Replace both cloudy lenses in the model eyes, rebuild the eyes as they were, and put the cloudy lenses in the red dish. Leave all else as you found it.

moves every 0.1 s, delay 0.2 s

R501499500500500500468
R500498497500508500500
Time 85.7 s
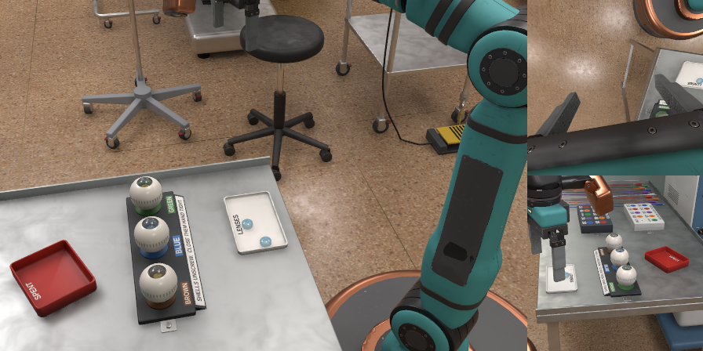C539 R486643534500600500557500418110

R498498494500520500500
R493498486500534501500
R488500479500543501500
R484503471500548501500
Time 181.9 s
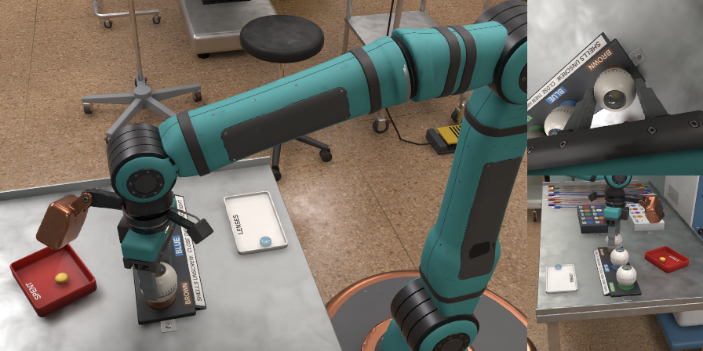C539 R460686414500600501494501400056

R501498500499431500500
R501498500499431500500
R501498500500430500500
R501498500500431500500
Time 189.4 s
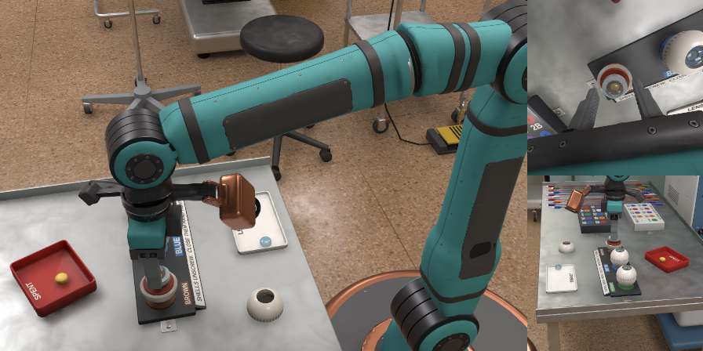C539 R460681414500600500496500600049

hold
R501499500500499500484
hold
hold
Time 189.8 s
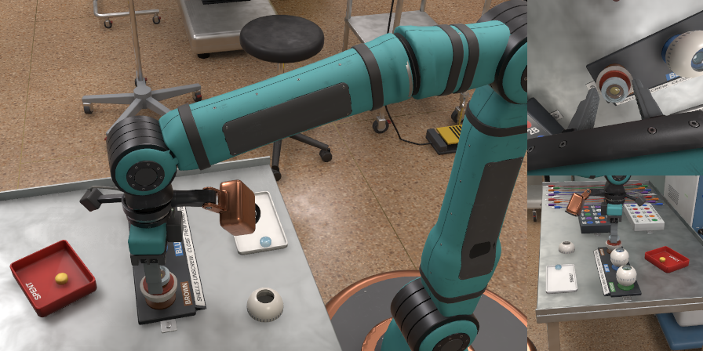C539 R460683414500600500496500600049

hold
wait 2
R501489500
R503481499
R514480494500498500500
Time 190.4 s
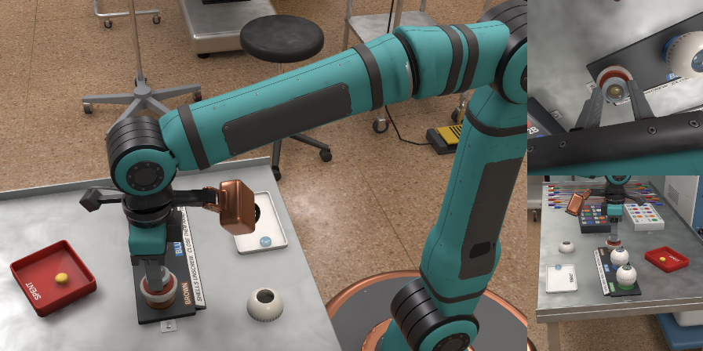C539 R460683414500600500495500600036

R528490488500496500500
R542504482500493500500
R549516479500492500500
R551527477500491500500
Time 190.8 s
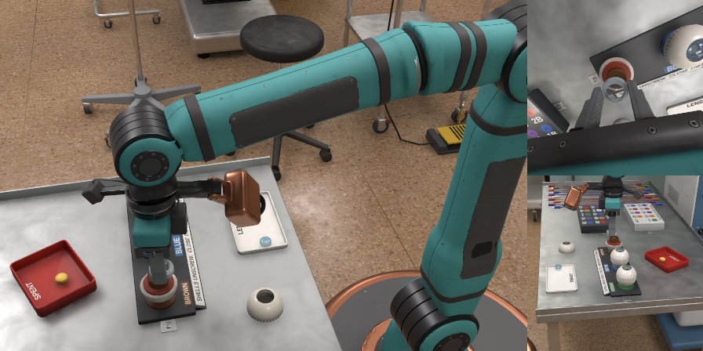C539 R465679411500600500493500600036

R547533479500491500500
R537535484500493500500
R525533489500495500500
R513526495
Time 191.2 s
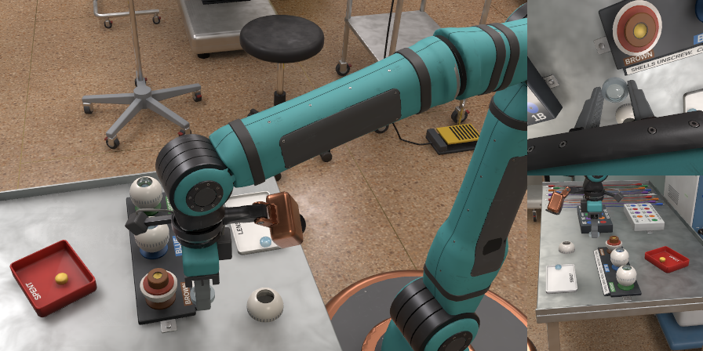C539 R480686405500600500484500599036

R506518498
R502509500
R501505500
hold
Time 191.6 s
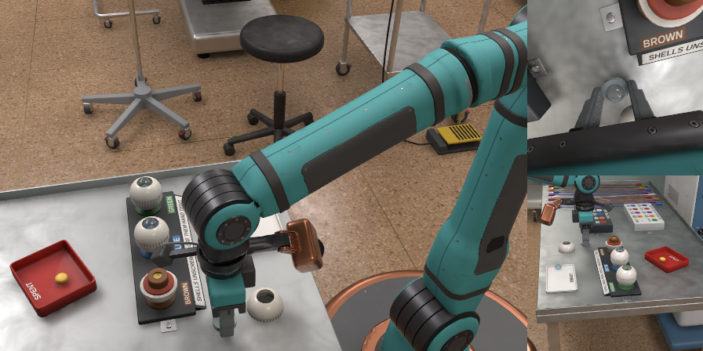C539 R486697402500600501479499598036

R500501500499500500513
hold
R501499501
R501499501500500500500
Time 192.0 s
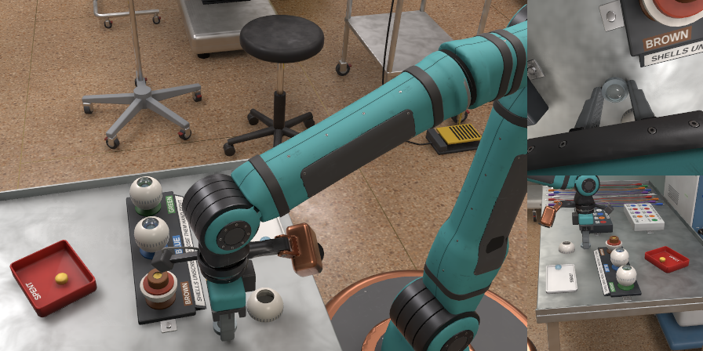C539 R486698402500600500479500598039

hold
hold
R501490500
R499480501
R490467505500502500500
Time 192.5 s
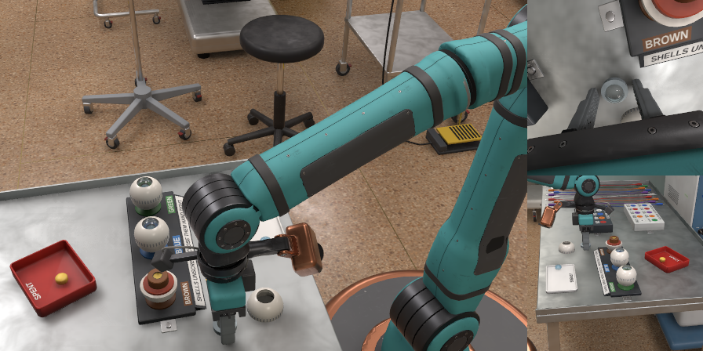C539 R486698402500600500479500598049

R478460511500505500495
R464460517500508500500
R454464522500509500500
R448473524500509500500
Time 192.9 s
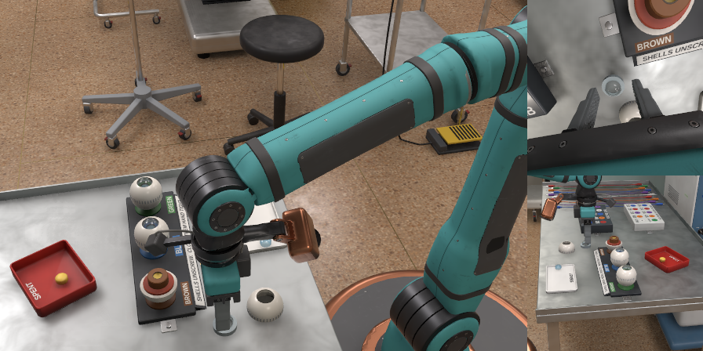C539 R483689403500600500481500598044

R448481524500509500500
R460494519501507500500
R476504512
R490507506501502501500
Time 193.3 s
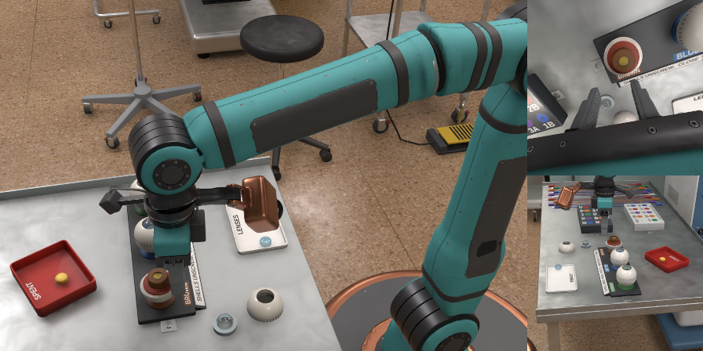C539 R467679410501600499492501600044

hold
hold
hold
R501507500
